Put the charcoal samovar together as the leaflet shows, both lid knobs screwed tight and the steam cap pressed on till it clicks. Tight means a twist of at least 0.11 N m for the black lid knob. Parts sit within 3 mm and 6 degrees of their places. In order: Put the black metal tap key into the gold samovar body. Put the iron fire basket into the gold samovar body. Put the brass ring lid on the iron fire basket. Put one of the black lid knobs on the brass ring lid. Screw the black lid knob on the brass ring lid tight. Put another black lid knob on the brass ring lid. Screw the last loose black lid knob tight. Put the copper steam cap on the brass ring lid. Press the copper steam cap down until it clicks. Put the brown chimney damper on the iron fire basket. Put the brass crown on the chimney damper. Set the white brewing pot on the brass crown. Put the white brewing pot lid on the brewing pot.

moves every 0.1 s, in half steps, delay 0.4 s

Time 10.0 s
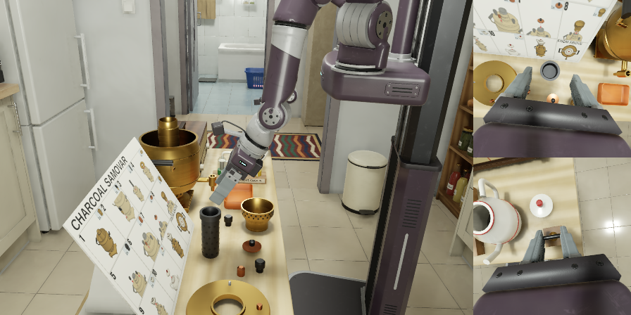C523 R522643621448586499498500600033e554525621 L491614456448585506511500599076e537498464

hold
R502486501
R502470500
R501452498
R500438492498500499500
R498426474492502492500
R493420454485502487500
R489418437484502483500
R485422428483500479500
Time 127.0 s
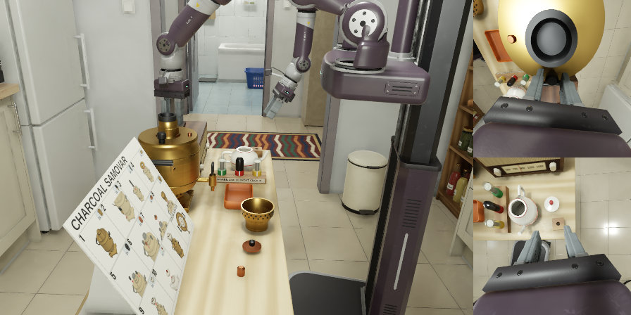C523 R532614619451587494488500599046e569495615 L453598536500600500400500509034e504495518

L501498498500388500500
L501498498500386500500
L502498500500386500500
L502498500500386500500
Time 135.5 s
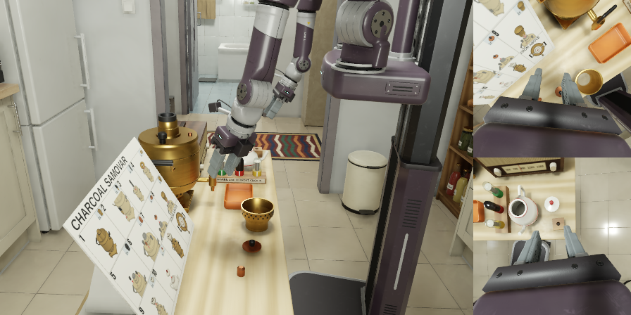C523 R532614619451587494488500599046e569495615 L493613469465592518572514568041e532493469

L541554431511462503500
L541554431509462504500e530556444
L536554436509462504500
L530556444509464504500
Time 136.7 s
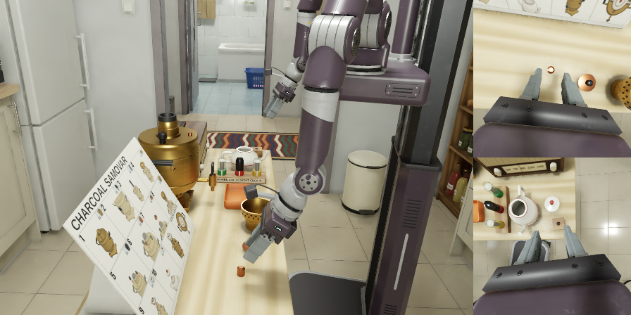C523 R532614618451587494488500599046e569495615 L510644436450586506511500599041e546525445

hold
hold
L500498502
L499498504
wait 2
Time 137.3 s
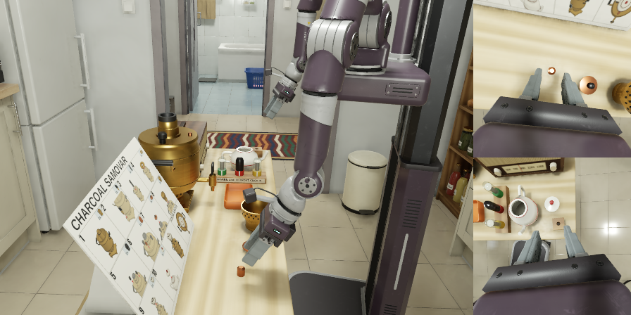C523 R532614618451587494488500599046e569495615 L509645436450586505509500600041e546526445

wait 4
L494504501
L486512501
L478524501
L476534502
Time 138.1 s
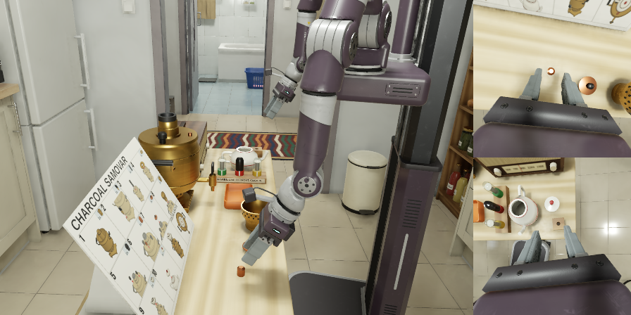C523 R532614618451587494488500599046e569495615 L509645437450586505509500600041e546526446

L482536500
L492532500
L500522500
L502512501
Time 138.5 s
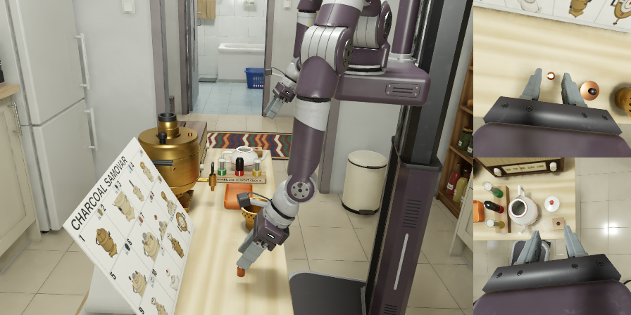C523 R532614618451587494488500599046e569495615 L505650437450586505509499600041e543531447

L502504500
hold
hold
L500498500498500500460
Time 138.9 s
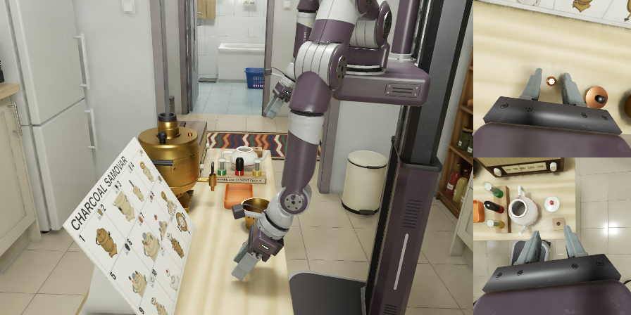C523 R532614618451587494488500599046e569495615 L504655437450586505509500600041e542537447

hold
hold
hold
hold
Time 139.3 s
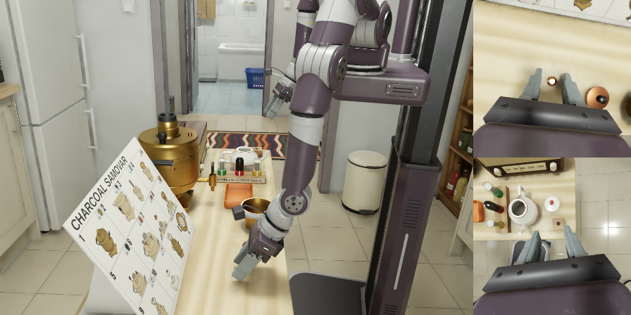C523 R532614618451587494488500599046e569495615 L504655437450586504509500600023e542537447

hold
L501484504
L500466508
L489450531500504500500
L479442559502508500500
L472436579502510501500
L467432586500512502500
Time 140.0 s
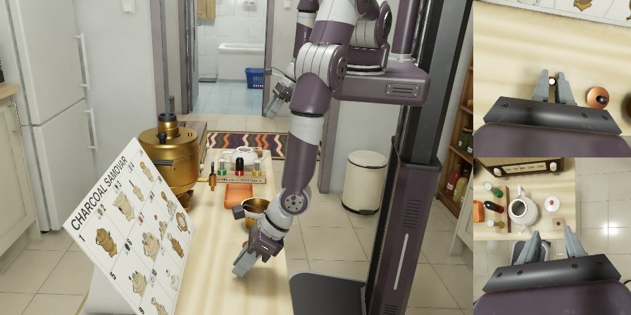C523 R532614618451587494488500599046e569495615 L504653437450586504509501600018e542534448

Re498500500 L466430588500512502500e465430550
Re498500500 L466430590502514500500e458428547
Re500500502 L468430588502514500500e465432552
L468430590502514501500
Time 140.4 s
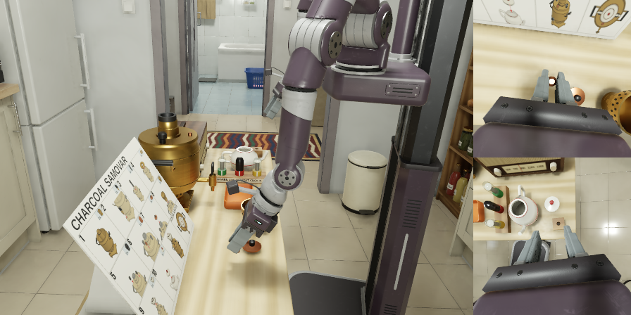C523 R532614618451587494488500599046e569495615 L499641449450586506514501599018e538521458

L468430590502512501500
L468430588502512501500
L468432588502514501500
L466430588502514500500
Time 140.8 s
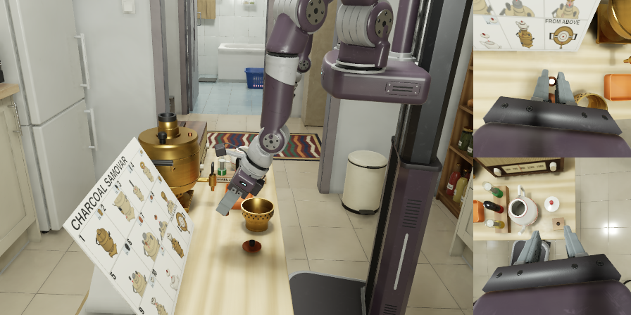C523 R532614618451587494488500599046e569495615 L492626467451587510523501597018e531506469

L466430588502514500500
L468430588502512500500
L468430588502512501500
L469434586502514501500
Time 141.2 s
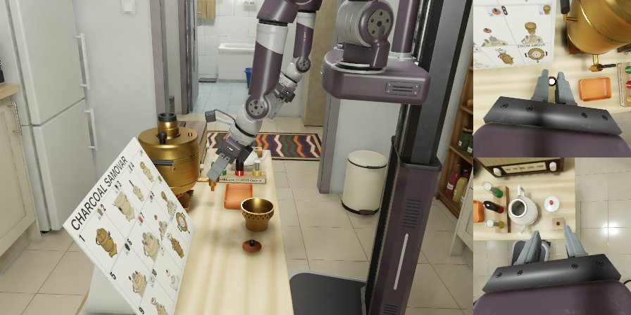C523 R532614619451587494488500599046e569495615 L485612486452586515531501595018e530493483

L471448575502512500500
L471464560502510500500
L475482541502508500500
L483498525
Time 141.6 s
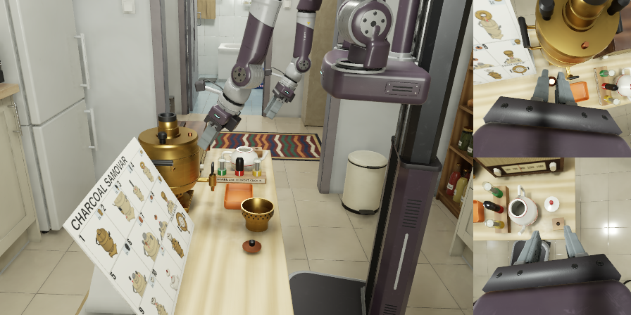C523 R532614619451587494488500599046e569495615 L477598504453586519539501592018e531482494

L491504513500502502500
L495504505500502502500
hold
hold
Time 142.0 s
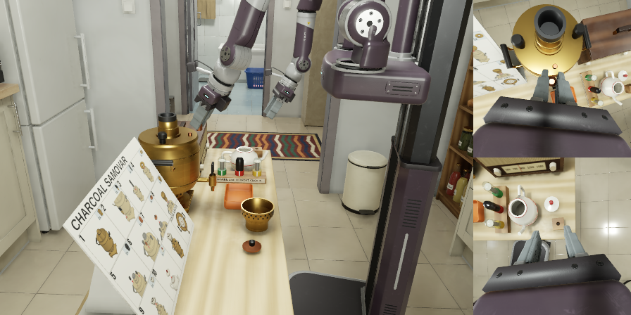C523 R532614619451587494488500599046e569495615 L472592515455587522545500589018e528479499

hold
hold
hold
L501498498
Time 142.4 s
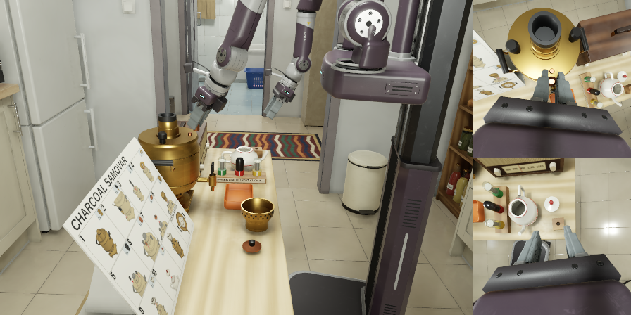C523 R532614619451587494488500599046e569495615 L470593516455586523546500589018e528480499

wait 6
L497498503
L489500507
L482502511
L480504511
L485506508
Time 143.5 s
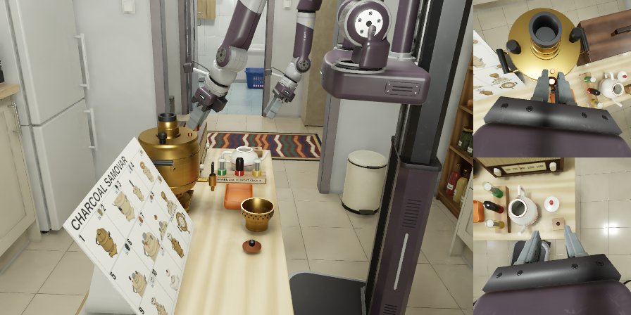C523 R532614619451587494488500599046e569495615 L470593516455586523546500589018e527480500

L495506503500500500500
L500502500
hold
hold
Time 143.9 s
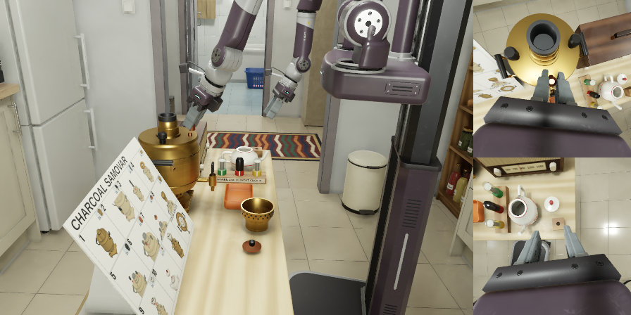C523 R532614619451587494488500599046e569495615 L466594519455586523546500589018e524482501

hold
L502500500
L502504500
L502508500
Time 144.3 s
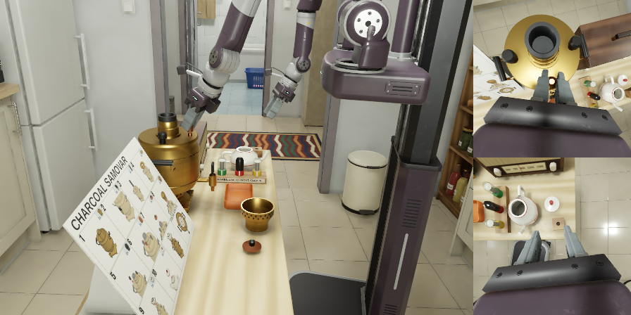C523 R532614619451587494488500599046e569495615 L466595519455586523546500589018e524483501

L502510500
L502510500
L502508500
L501508498
hold
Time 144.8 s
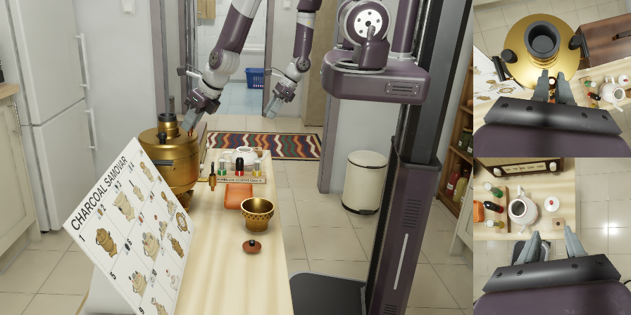C523 R532614619451587494488500599046e569495615 L466596519455586523546500589018e524484501

hold
L502498500
hold
hold
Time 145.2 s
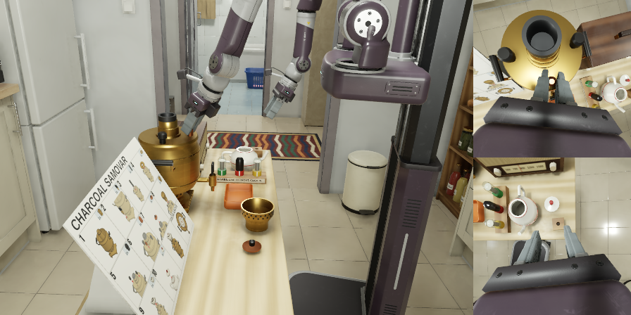C523 R532614619451587494488500599046e569495615 L466598519455586523546500589018e523486501

hold
hold
hold
L502498500500500500512
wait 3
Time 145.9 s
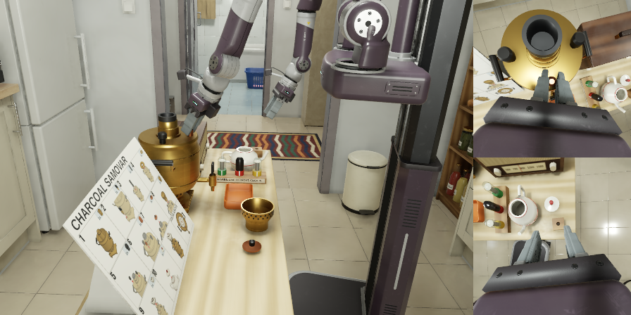C523 R532614619451587494488500599046e569495615 L466598519455586523546500589018e523486501

L502494500
L502482500
L500474500
L498474500
L498480500
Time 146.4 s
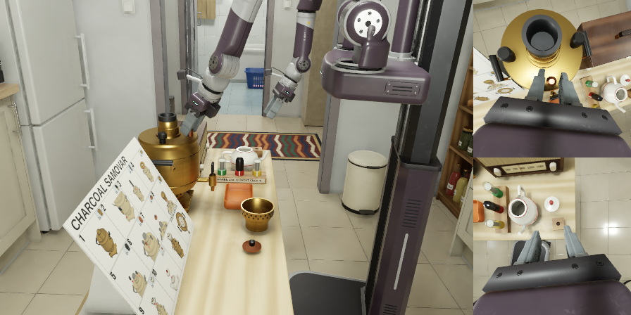C523 R532614619451587494488500599046e569495615 L466598519455586523546500589030e524485501

L500488500
hold
hold
L502498500500500500471
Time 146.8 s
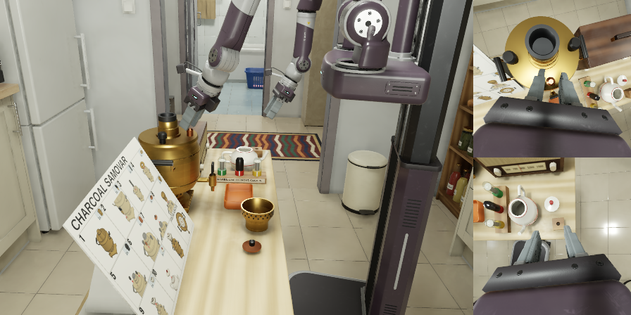C523 R532614619451587494488500599046e569495615 L465593519455586523546500589030e524481501

hold
hold
hold
hold
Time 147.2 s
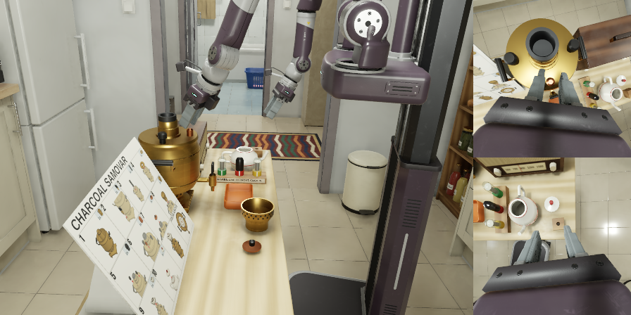C523 R532614619451587494488500599046e569495615 L465593519455586523546500589012e524481501

hold
L502504500
L502510500
L502514500
L501514498
L501520498
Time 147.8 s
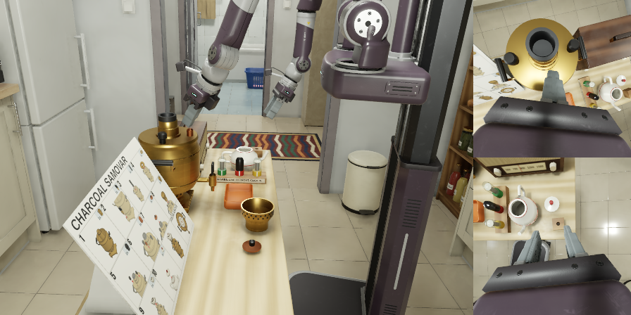C523 R532614619451587494488500599046e569495615 L465593519455586523546500589000e524481501

L502526500
hold
L501526498
hold
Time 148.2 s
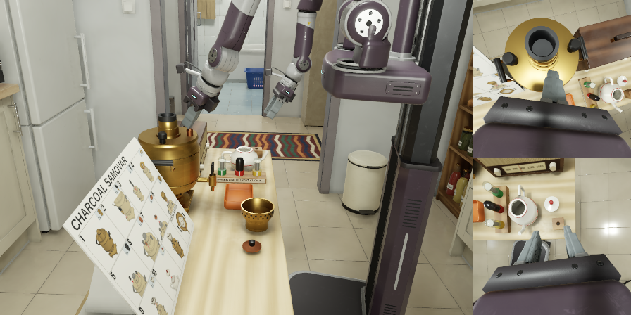C523 R533614619450587494488500599046e569495615 L465594519454586523546501589000e524483501

hold
hold
L501520498
L501512498
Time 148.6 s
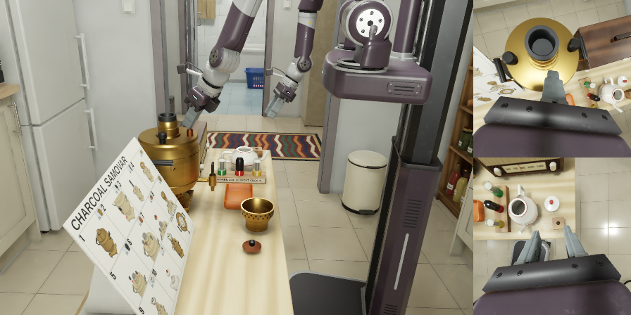C523 R533614619450587494488500599046e569495615 L465594519454586523546501589000e524483501

L501506498
L501500498
L501494498
L501488498500500500529
hold
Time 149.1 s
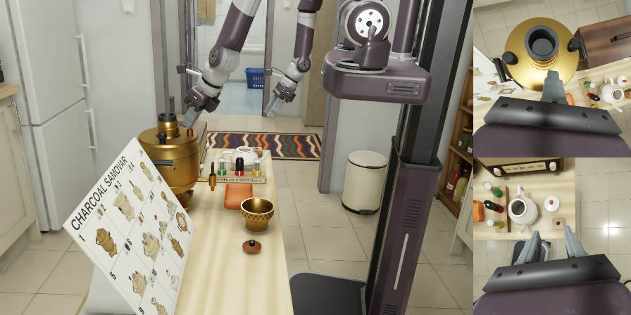C523 R532614619450587494488500599046e569495615 L465594519455586523546500589000e524482501

hold
L502498500
hold
L502498500
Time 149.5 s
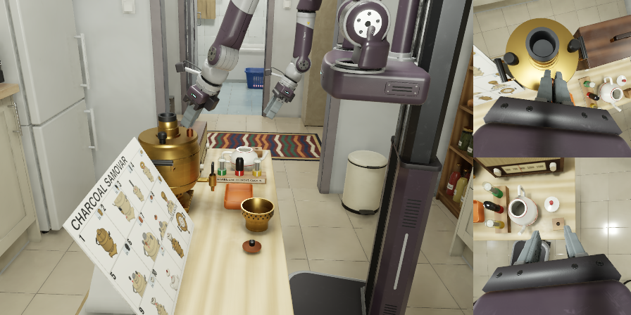C523 R532614619451587494488500599046e569495615 L465593519455586523546500589029e524481501

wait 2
L504506499
L506512499
L505518497
L503520497
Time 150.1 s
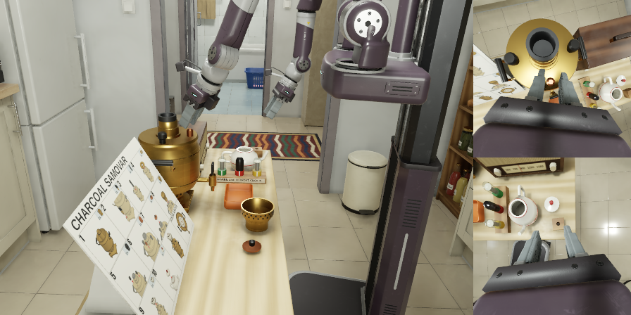C523 R532614619451587494488500599046e569495615 L465592519455586523546500589029e524481501

L502518500
L502512500
hold
hold
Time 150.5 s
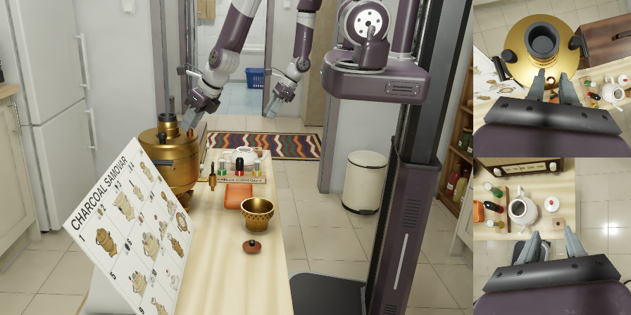C523 R532614619451587494488500599046e569495615 L466596519455586523546500589029e524484501

hold
L502500500500500500471
hold
hold
hold
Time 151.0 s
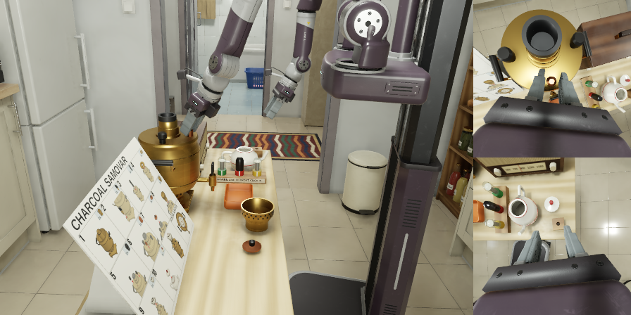C523 R532614619451587494488500599046e569495615 L466598519455586523546500589029e524486501

L502498500
L502496500
L502494500
hold
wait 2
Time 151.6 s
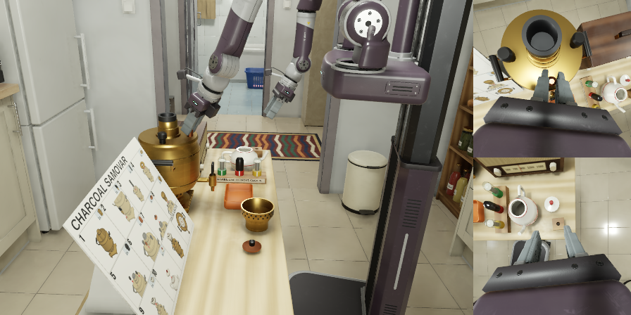C523 R532614619451587494488500599046e569495615 L466598519455586523546500589018e524485501

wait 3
L502496500500498500500
L502496500500494500500
hold
hold
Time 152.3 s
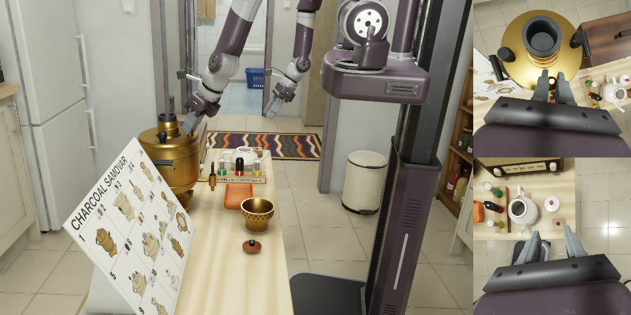C523 R532614619451587494488500599046e569495615 L466598519456587523546500589018e523485501

L502498500
hold
hold
hold
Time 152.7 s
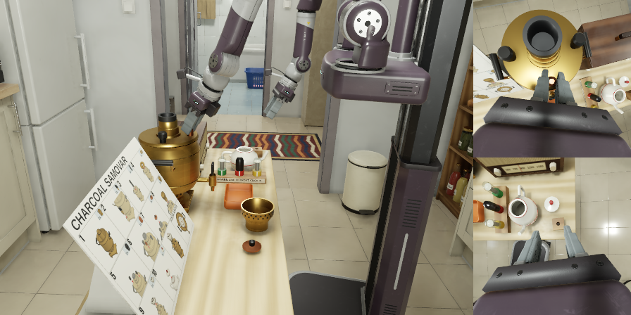C523 R532614619451587494488500599046e569495615 L466598519455587522544500590018e524485502

hold
hold
L502496500500496502500
L502498500500494502500
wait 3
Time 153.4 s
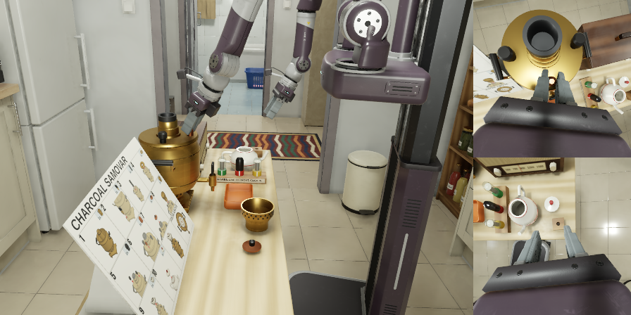C523 R532614619451587494488500599046e569495615 L466598519455587522543500590018e525485502

hold
hold
L502498500
L502500500
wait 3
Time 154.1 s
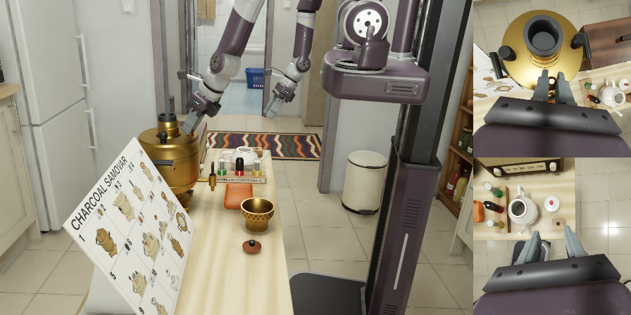C523 R532614619451587494488500599046e569495615 L466598519454586521541500591018e525486502

hold
hold
L501500498500500500512
hold
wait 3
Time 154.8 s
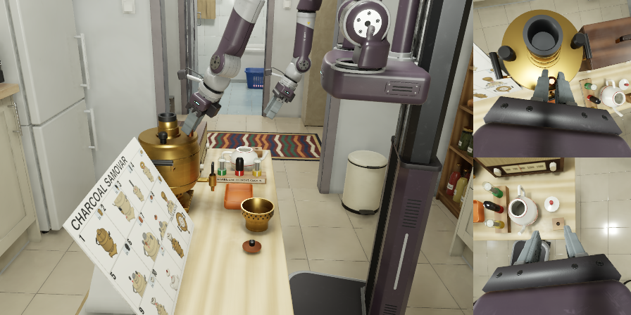C523 R532614619451587494488500599046e569495615 L466598519454586521541500591029e525486502

hold
L502484500
L503468497500500500509
L514444488
L525432475500498500500
L543446455500496498500
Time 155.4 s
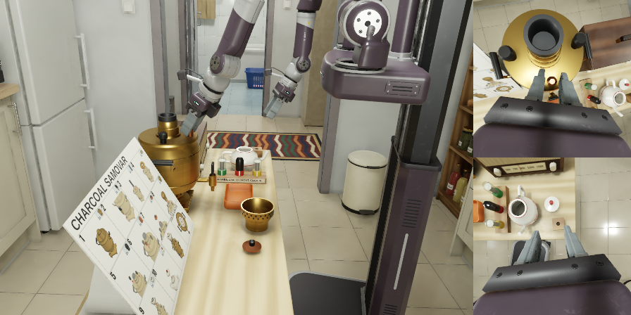C523 R532614619451587494488500599046e569495615 L466598519454586521541500591030e525485502

L559474436500496498500
L562514432500496500500
L562548434500496500500
L561564436498496499500
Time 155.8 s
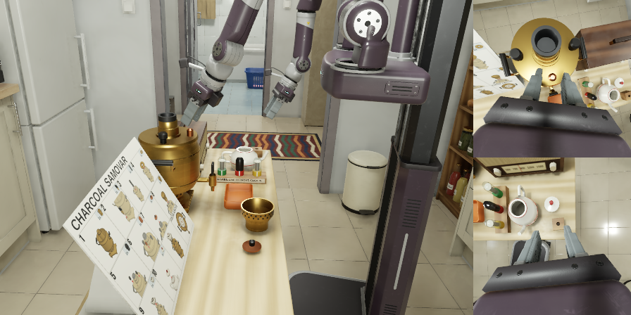C523 R532614619451587494488500599046e569495615 L470585514454586520540500592039e531474499

L559566436498496499500
L557564437e494544456
L559564436500496500500e483544448
L558564435498494500500e482548441
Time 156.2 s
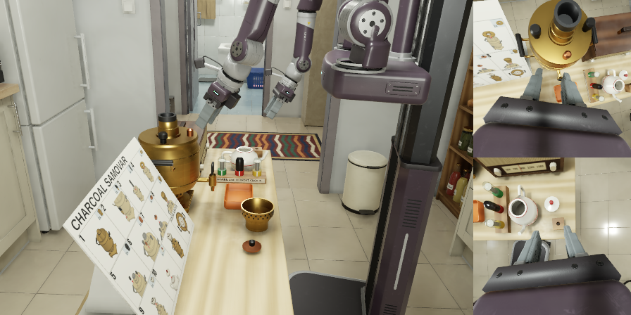C523 R532614619451587494488500599046e569495615 L482591502453586519538500593039e537478491

L558566435e484554432
L559566436498496499500
L559564436500496498500
Re498500500 L558564435498496500500e515562418
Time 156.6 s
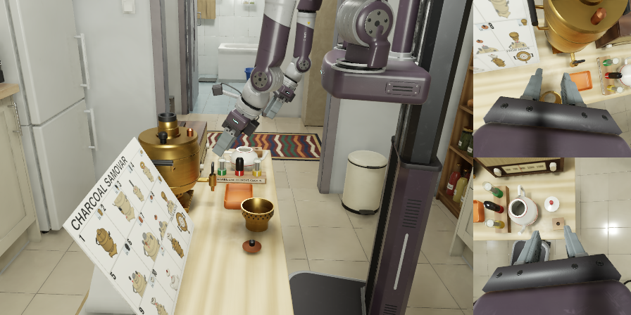C523 R532614619450587494488500599046e569495615 L494605489453586518536500593039e534488480

L559566436498494500500
L555566437
L548564441498496499500
L535560457498496499500
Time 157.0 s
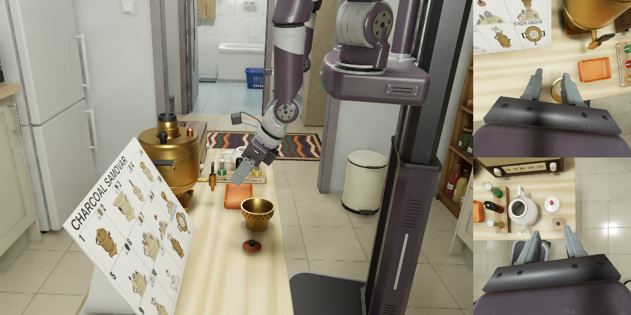C523 R532614619450587494488500599046e569495615 L506619475453587517533499594039e535501464

L518552473
L503538489
L497524497498498499500
L496512499
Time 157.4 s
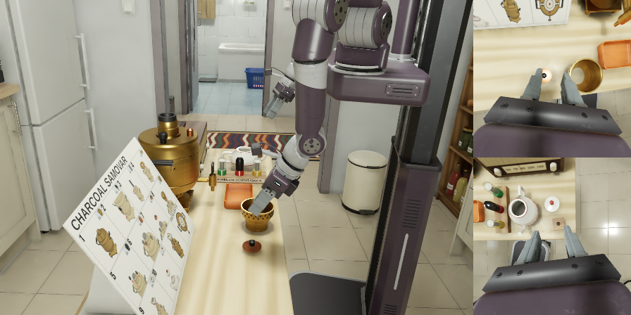C523 R532614618450587494488500599046e569495615 L516633463452586516531500595039e543515450

L498506500
hold
hold
hold
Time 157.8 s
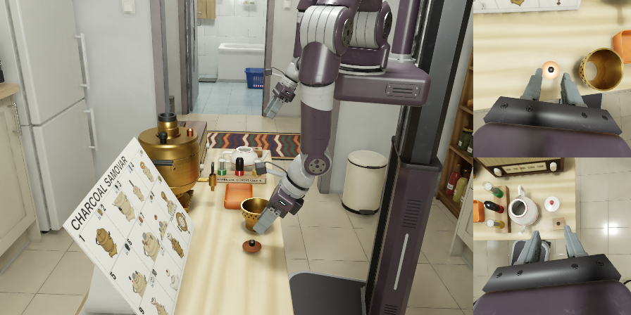C523 R532614618451587494488500599046e569495615 L517641461452587514529500596039e543521450

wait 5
L500500502
hold
hold
hold
hold
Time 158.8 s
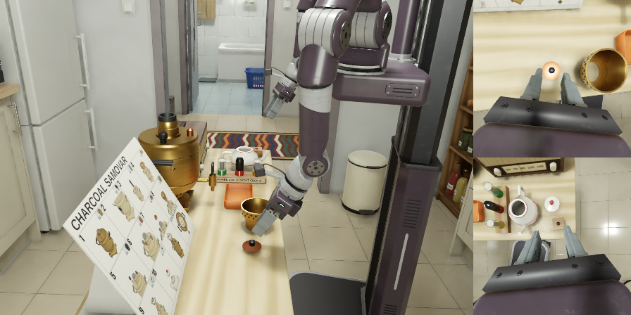C523 R532614618451587494488500599046e569495615 L517641461452587514529501596039e543521450

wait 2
L494504501
L487514505502500500500
L479526507
L473536508
L479538507
L491532504
